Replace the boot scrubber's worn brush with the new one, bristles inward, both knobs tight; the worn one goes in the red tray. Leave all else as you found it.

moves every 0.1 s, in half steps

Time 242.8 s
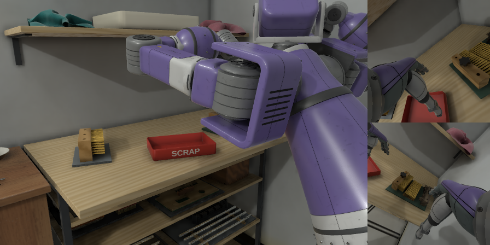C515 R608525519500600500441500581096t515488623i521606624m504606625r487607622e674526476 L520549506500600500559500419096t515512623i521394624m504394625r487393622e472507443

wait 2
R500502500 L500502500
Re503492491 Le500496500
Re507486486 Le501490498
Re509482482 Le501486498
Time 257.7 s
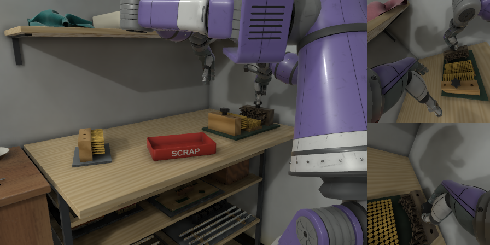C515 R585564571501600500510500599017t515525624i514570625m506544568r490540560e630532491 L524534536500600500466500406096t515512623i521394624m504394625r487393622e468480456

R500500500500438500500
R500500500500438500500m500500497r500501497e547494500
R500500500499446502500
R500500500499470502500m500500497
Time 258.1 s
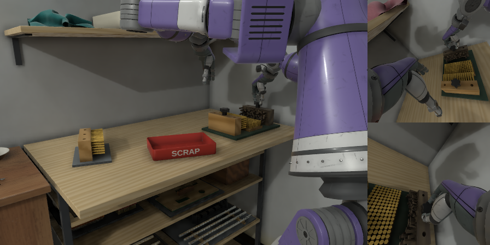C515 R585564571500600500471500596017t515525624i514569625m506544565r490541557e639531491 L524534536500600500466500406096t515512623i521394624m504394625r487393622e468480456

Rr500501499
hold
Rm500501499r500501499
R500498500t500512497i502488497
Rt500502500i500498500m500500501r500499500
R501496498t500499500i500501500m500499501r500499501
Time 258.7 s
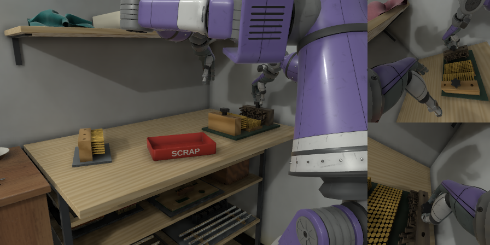C515 R585564571500600500470500595019t515524624i514570625m506544564r490542556e640531491 L524534536500600500466500406096t515512623i521394624m504394625r487393622e468480456

R502496494t500498500i500501500
R503498491t500498500i500501500
R505498487t500497500i500501500
R499500478t500493500i501505499m500500503r500500502
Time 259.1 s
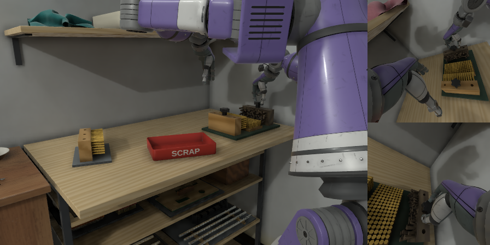C515 R585563569500600500469500595023t515522624i514577626m506544564r490541557e641532490 L524534537500600500466500406096t515512623i521394624m504394625r487393622e468480456

R486500467t500491500i501506499m500500506r500499505
R480500454t500492500i502503499m500500506r500499506
R493500449m500500506r500499506
R517502447i502493500m500500504r500500504
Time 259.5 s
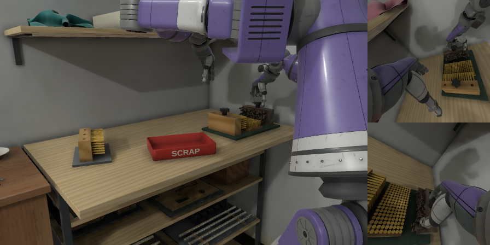C515 R583563560500600501469499595039t515513624i517590625m506543572r490540564e643535487 L524534537500600500466500406096t515512623i521394624m504394625r487393622e468480456

R541502451i500490500m500500503r500500503
R559502473i499489500
R563500521i499493500m500500501
R540500553i499499500
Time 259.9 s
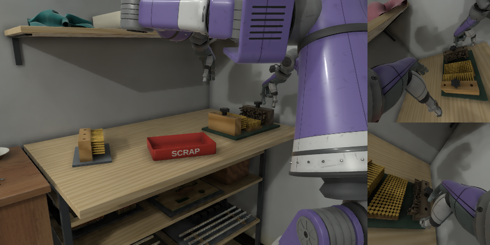C515 R594563559500600500470500595034t515512624i516578625m506543574r490540566e652537483 L524534536500600500466500406096t515512623i521394624m504394625r487393622e468480456

R499500561i499502500
R464500546
R452500527
R447500504i501504501
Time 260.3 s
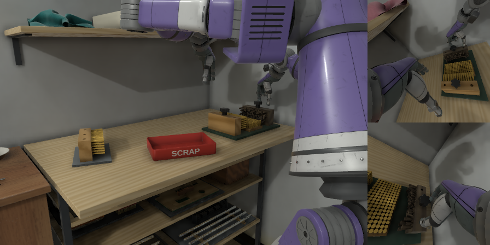C515 R589563568500600500470500595036t515512624i513583625m506543574r490540566e645533489 L524534537500600500466500406096t515512623i521394624m504394625r487393622e468480456

R449500481
R463500463i502496501
R491500450i502493501e519516483
R516502446i502490500e540516478
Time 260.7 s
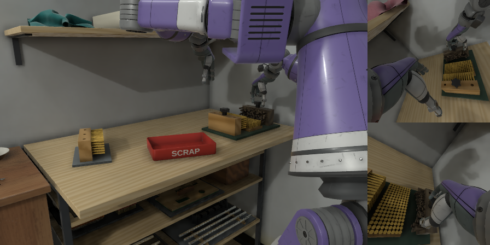C515 R583563562500600500469499595039t515512624i516589626m506543574r490540566e643535488 L524534537500600500466500406096t515512623i521394624m504394625r487393622e468480456

R542502449i500488500e553516472
R557502472i499489499
R561500518
R538502552i499502500
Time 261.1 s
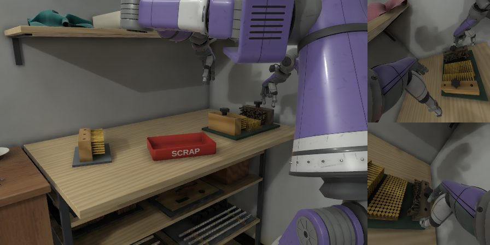C515 R593563557500600500469500595033t515512624i516577625m506543574r490540566e652537484 L524534536500600500466500406096t515512623i521394624m504394625r487393622e468480456

R499500559i499504500
R465498543i499504500
R452498525
R447498504i501504500
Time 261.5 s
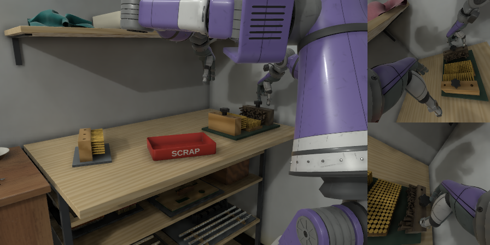C515 R589563567500600500470500596036t515512624i513583625m506543574r490540566e645533489 L524534537500600500466500406096t515512623i521394624m504394625r487393622e468480456

R449498481
R463500463
R489500449i503493501
R516502444i502491501
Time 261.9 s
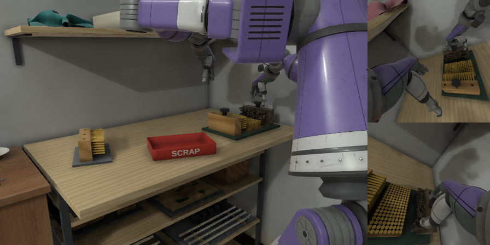C515 R583563560500600501469499595039t515512624i517589625m506543574r490540566e643535488 L524534536500600500466500406096t515512623i521394624m504394625r487393622e468480456

R541502451i500489501
R556502474i499490500
R559500519
R541500551i499501500
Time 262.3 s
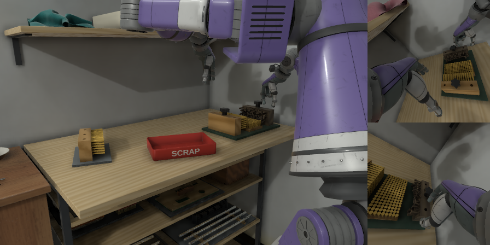C515 R593563557500600500469500595033t515512624i517577626m506543574r490540566e651537483 L524534536500600500466500406096t515512623i521394624m504394625r487393622e468480456

R500500558i499504500
R463500542
R451500524i499503500
R447500506
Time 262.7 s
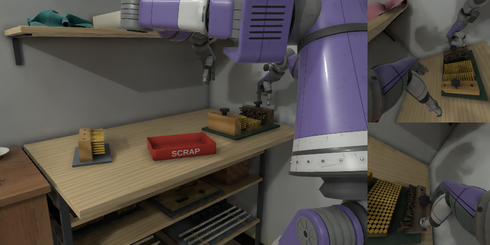C515 R589563567500600500470500595036t515512624i513584625m506543574r490540566e645533488 L524534537500600500466500406096t515512623i521394624m504394625r487393622e468480456

R449500481i502500500
R463500461i503496500e498510495
R489500449i503493500
R517500447i502490500
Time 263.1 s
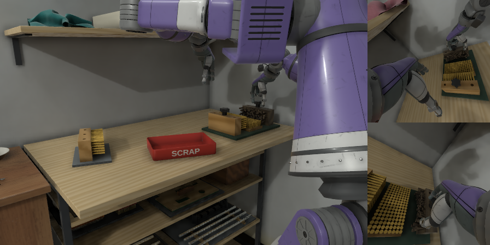C515 R583563560500600500469499595038t515512624i517588625m506543574r490540566e643535488 L524534536500600500466500406096t515512623i521394624m504394625r487393622e468480456

R541500451i500489499
R556502474i499491499
R560502518i498496500
R539502551i499502501
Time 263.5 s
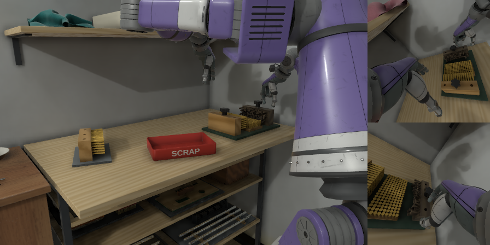C515 R594563559500600500470500595033t515512624i516577625m506543574r490540566e652537484 L524534536500600500466500406096t515512623i521394624m504394625r487393622e468480456

R499500559i499504501
R465498544
R451498524
R452498508i501503500
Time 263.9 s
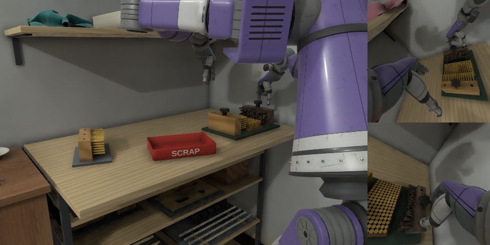C515 R590563567500600500470500595036t515512624i513582625m506543574r490540566e645533489 L524534537500600500466500406096t515512623i521394624m504394625r487393622e468480456

R468498501
hold
Ri502495500
hold
